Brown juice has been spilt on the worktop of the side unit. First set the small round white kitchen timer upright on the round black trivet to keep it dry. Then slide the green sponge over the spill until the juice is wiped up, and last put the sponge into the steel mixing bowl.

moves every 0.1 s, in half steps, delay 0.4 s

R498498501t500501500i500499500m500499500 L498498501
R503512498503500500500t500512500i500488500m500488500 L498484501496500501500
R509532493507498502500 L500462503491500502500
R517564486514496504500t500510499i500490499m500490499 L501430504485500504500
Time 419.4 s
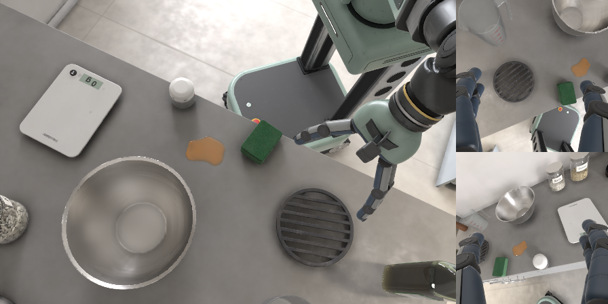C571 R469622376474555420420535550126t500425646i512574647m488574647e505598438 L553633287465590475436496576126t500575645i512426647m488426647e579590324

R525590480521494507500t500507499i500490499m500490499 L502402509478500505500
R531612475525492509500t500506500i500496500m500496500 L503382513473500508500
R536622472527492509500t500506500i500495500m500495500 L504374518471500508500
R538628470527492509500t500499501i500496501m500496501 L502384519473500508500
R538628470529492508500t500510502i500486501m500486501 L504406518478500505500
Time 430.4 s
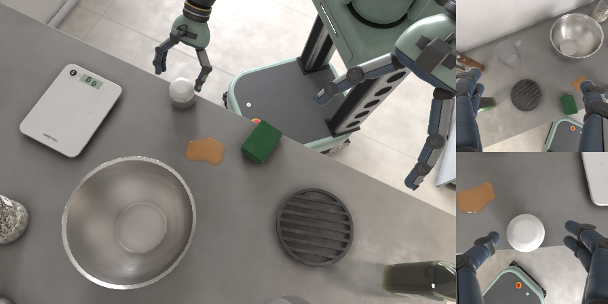C571 R484691362473581448411500546086t500448646i512551647m488551647e516637414 L553602290459579453435511575126t500575645i512426647m488426647e583570337

hold
hold
R498500501
hold
hold
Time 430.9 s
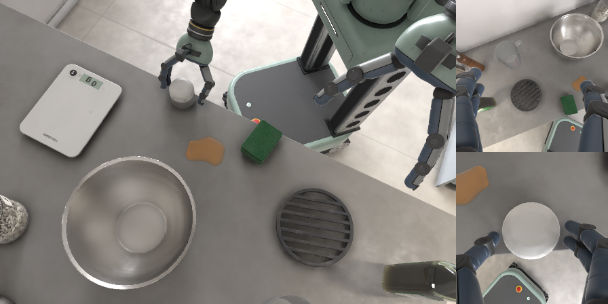C571 R485702360473581448411500546086t500448646i512551647m488551647e517648411 L553602290459579453435511575126t500575645i512426647m488426647e583570337

Rt500507500i500496500m500496500
hold
Ri500496500m500496500
Rt500501500i500496500m500496500
Ri500495500m500495500
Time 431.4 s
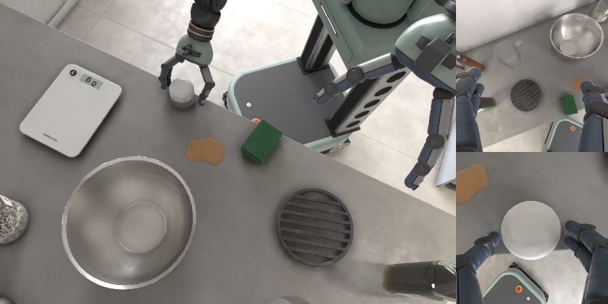C571 R485703360473581448411500546086t500448646i512551647m488551647e517648411 L553602290459579453435511575126t500575645i512426647m488426647e583570337

Rt500496500
Ri500495500m500495500
Ri500495500m500495500
Ri500495500m500495500
Ri500495500m500495500
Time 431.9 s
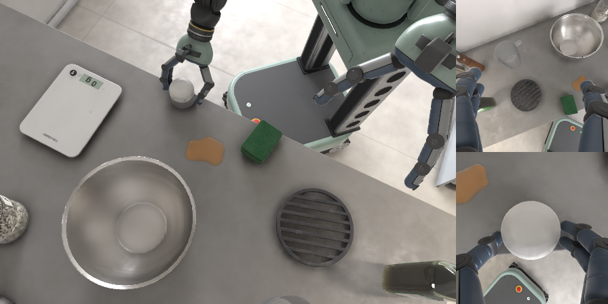C571 R485703360473581448411500546074t500453646i512544647m488544647e517648411 L553602290459579453435511575126t500575645i512426647m488426647e583570337

Ri500495500m500495500
Ri500495500m500495500
Ri500499500m500495500
Rm500495500
Ri500501500m500494500
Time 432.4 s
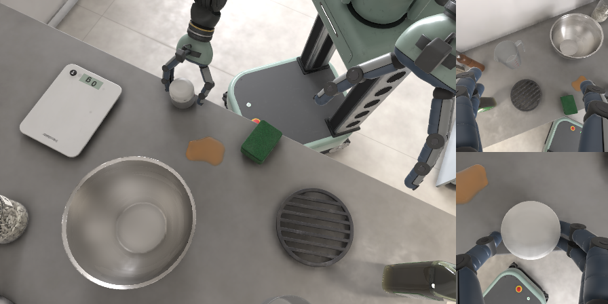C571 R485703360473581448411500546070t500450646i512537647m488537647e517648411 L553602290459579453435511575126t500575645i512426647m488426647e583570337

Rt500503500i500498500m500499500
Rt500508500i500494499m500496499
Rt500514499i500490498m500493498
Rt500517498i500487497m500488497
hold
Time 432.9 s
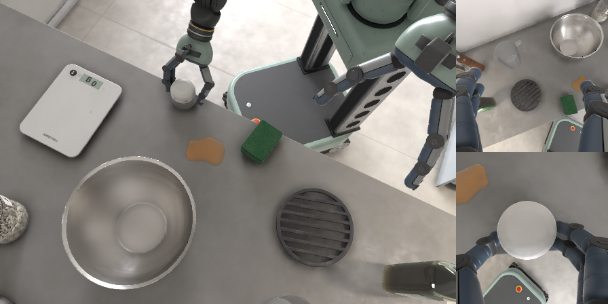C571 R485703360473581448411500546066t500450646i512536647m488532647e517648412 L553602290459579453435511575126t500575645i512426647m488426647e583570337

R502486499t500516498i500487498m500487498
R505464493
R520440480500496500500i500487498m500487497
R537422460500490500500
R559422439500482500500
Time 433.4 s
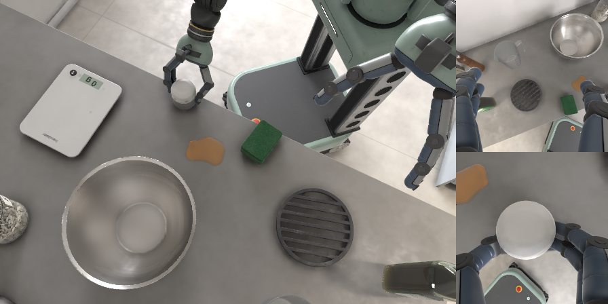C571 R485703360473581448411500546055t500458645i512531646m488528646e517648411 L553602290459579453435511575126t500575645i512426647m488426647e583570337

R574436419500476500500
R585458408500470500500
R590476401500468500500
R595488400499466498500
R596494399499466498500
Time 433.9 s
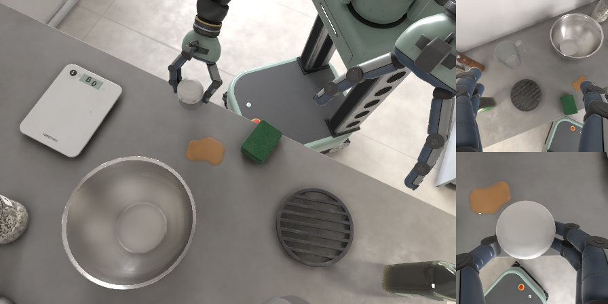C571 R490692355475581447409500543054t500458645i512530647m488528647e520640408 L553602290459579453435511575126t500575645i512426647m488426647e583570337

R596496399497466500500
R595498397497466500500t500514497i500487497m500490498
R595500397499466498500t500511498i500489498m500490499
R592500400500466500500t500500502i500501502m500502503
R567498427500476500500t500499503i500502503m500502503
